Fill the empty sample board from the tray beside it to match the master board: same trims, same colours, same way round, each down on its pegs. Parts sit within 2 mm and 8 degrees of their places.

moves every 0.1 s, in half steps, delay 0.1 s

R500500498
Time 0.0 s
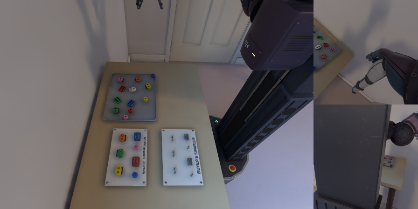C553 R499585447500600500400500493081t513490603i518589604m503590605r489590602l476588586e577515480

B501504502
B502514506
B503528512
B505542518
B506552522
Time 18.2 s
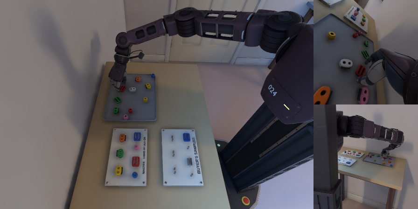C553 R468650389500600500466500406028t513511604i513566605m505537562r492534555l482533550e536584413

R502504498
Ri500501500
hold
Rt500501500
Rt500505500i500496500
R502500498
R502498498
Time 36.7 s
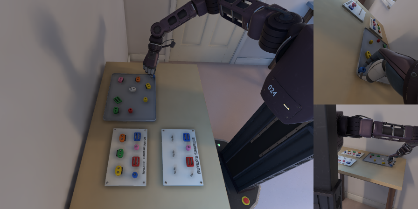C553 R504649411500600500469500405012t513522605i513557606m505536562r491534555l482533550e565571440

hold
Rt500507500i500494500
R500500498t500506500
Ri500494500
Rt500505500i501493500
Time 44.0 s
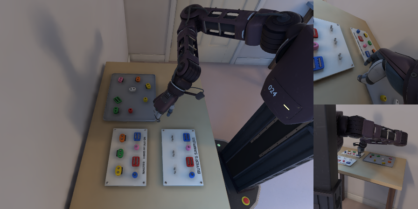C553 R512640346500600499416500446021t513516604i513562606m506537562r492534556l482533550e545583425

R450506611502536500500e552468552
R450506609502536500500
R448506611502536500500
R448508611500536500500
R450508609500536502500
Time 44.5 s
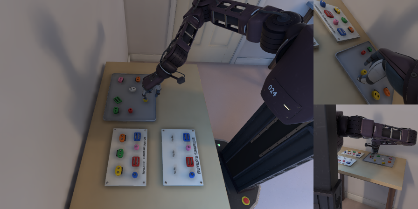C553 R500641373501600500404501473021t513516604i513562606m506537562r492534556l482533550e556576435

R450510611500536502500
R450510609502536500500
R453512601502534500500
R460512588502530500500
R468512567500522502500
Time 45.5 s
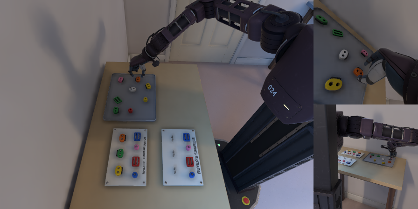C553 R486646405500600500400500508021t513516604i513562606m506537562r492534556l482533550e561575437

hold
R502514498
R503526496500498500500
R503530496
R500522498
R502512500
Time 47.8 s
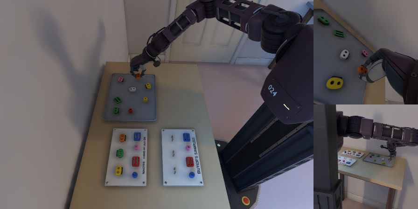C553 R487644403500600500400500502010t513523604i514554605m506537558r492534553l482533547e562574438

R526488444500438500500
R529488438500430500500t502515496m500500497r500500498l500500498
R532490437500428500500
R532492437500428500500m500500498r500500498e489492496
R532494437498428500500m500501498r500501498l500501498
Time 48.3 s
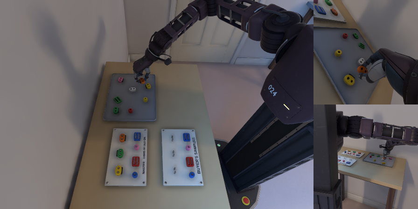C553 R493641390500600501413500451010t513523604i513554605m506537555r492534550l482533545e563573439

R530494436498428500500
R530496436500428500500
R532496437500428500500
R532496435500428498500r499501499l500501500
R532496437500428498500
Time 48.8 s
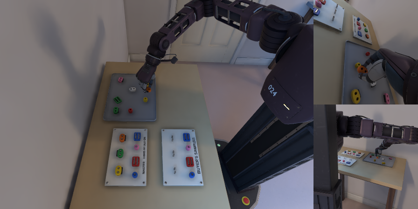C553 R500640375499600500455500411011t513523604i513554605m506538553r492534548l482534543e556574435

R532496437500428500500
R532496437500428500500
R532498437500428500500
R529500438500430500500e449512454
R532500437500428500500
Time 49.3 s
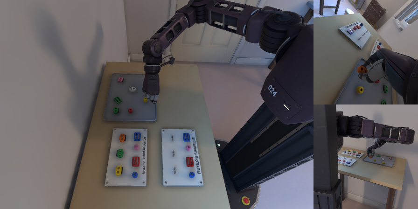C553 R507640361499600500512500401011t513523604i513554605m506538553r491535547l482535543e546578426

R532500437500428500500
R532500437500428498500
R530500436500430498500
R532500437500430500500e446500425
R532502437500428500500e445482419
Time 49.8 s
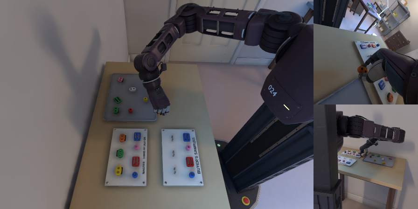C553 R514640346500600500565500424011t513523604i513554605m506538553r491535547l482535543e533581411

R532504437502428500500e445470409
R532504437502428500500e449466399
R531504439500430500500t503515496r500501499e455460397
R528504444500438500500e467460403
R525506452500446500500e476466408
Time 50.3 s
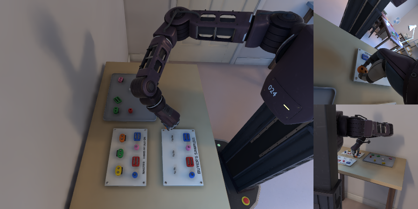C553 R521641331500600500596500474011t514523604i513554605m506538553r491536547l482535543e522573388

R521506461500456500500e483472422
R515508472500468502500e490482441
R509504485500482502500e495490469
R505500493e499492486
hold
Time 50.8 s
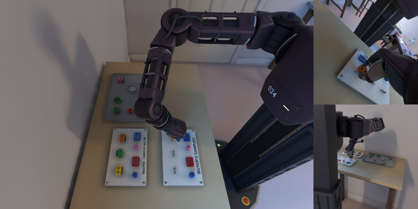C553 R525643324500600500600500502011t514523604i513554605m506538553r491536547l482535543e519569376

hold
hold
R500508500
R500516500500498500500
R500520500
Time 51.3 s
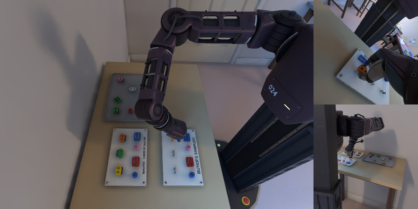C553 R525644324500600500600500502011t514523604i513554605m506538553r491536547l482535543e519569375

R500518498
R502516498
R502516498
R502514498
R502512498t500515496
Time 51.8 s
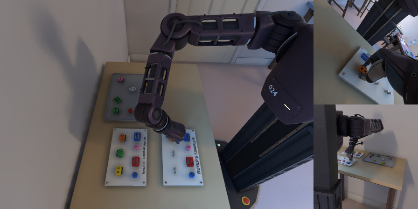C553 R524648324500600500600500503011t514523604i513554605m506538553r491536547l482535543e520572374

hold
hold
Rt500512497i501489497
Rt500504499i500496499
Rt500499500i500501500
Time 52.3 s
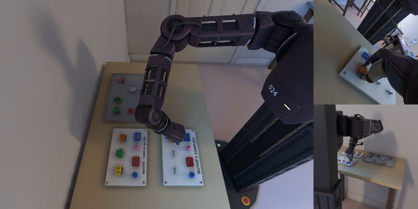C553 R524649324500600500600500503011t513522604i513554605m506538553r491536547l482535543e520573374

Rt501497500i501503500
R502492498t501495500i501505500
R502482498t500494500i500508500m500499504r500499504l501498502
R502468498t499497500m500500505r500499503l500499502
R502462500502502500500i499503500m500500505r500498506l500498504e498466502
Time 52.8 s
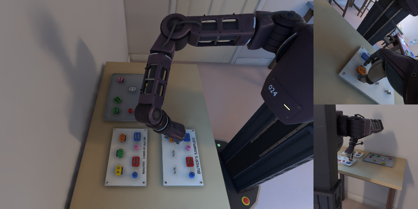C553 R525646324500600499600500503021t514516604i513562605m506537556r491535550l482534544e520571375

R496468509502514500500m500500505r500500503e499466516
R492480523500530500500r500500503l500500502e502476537
R487488540500548500500m500499503r500500502l501500501
R483488550500560500500t499500500l501500501
R482490556500566500500l500500501
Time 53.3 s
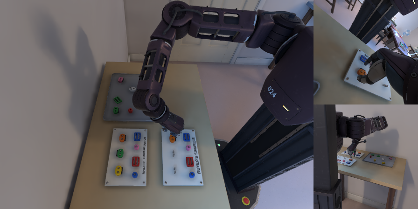C553 R522641331500600500597500476021t513516604i513562605m506537561r491534554l482533548e521566386

R482494556500568500500m499500501r500500501l500500501
R482496556500568500500l500500501
R480496557500568500500l500500501
R480496557500568500500e542492581
R482498556500566500500l501500501e545494577
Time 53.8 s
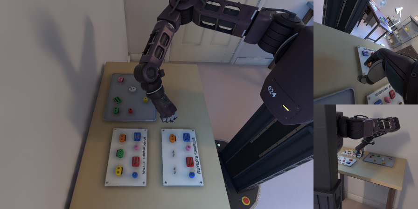C553 R517640345500600500569500428021t512516604i513562605m505537562r491534555l482533549e529565408

R480498555500568500500e551500576
R482500556500566500500e554508573
R480500555500568500500
R480500555500566500500
R480500555502568500500e557506557
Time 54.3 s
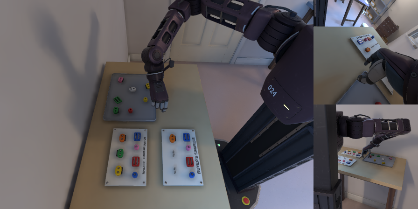C553 R512640358500600500520500402021t512516604i513562605m505537562r491534555l482533550e542565424

R482502556502568500500
R480502555500568502500
R480502557500568502500
R480504555500566500500
R480504555500568500500
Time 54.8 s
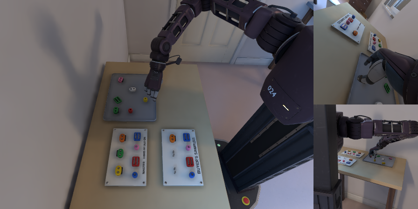C553 R507641372500600500465500406021t512516604i513562605m505537562r491534555l482533550e555566435

R480506555500568500500
R480506555502568500500
R480508555502568500500
R480508555500568500500
R481508549500562502500
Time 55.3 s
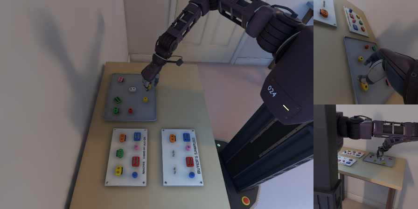C553 R502643386501600500421501439021t512516604i513562605m505537562r491534555l482533550e563568439

R484510544500554502500
R488510532502542500500
R492508525502532500500
R494504511502518500500
R497502504
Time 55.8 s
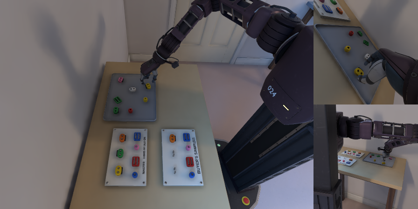C553 R499645393500600500405500468021t512516604i513562605m505537562r491534555l482533550e565569440

hold
R502500498500500500500
hold
R502508498
R500524498498498500500
R501532496
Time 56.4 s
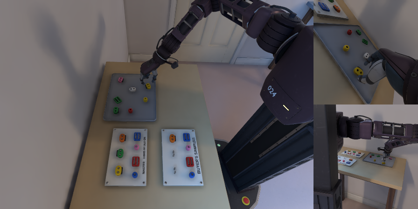C553 R499646394500600500405500468021t512516604i513562605m505537562r491534555l482533550e564569440

R500530498
R500518498
hold
hold
hold
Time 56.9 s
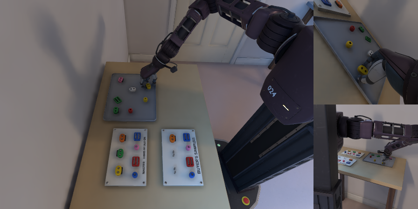C553 R499651393500600499405500467021t512516604i513562605m505537562r491534555l482533550e563570439

R500500498t500505500i500496500
hold
Rt500505500i500495500
Rt500504500i500495500
Rt500504500i500495500
R500498498t500504500i500495500
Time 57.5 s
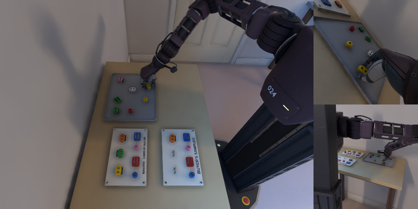C553 R499651393500600499405500467012t513522605i513557606m505537562r491534555l482533550e562570439

R502492498t500501499i500497499
R502482498t501507498i501492498m500500499r500500499l500500499
R500468498t501513496i502487496m501500497r500500497l500500498
R501460496500496500500t502515496i502486496
R505466483500486500500t501515496m500500497l501500498
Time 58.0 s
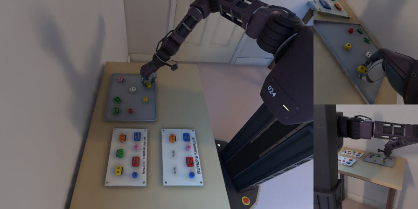C553 R499646393500600500406500467010t513523604i513555605m506537560r492534553l482533548e565569440

R511478463500472500500m500500497r500500498l501500498
R515486440500454500500r500500498
R519488426500442500500i502486496m500500497r500500498l500500498
R521488416500434500500
R523490415500432500500t502514496m500500497r500500498l500500498
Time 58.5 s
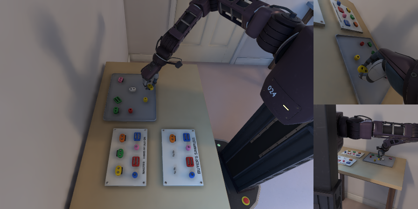C553 R502642380500600500424500435010t512524604i514555605m505537556r492534550l482533545e561568438

R523492415500432500500
R523492417500432500500
R523492417500432500500m500501499r500501498l500501499
R523494415498432500500
R523496415498432500500
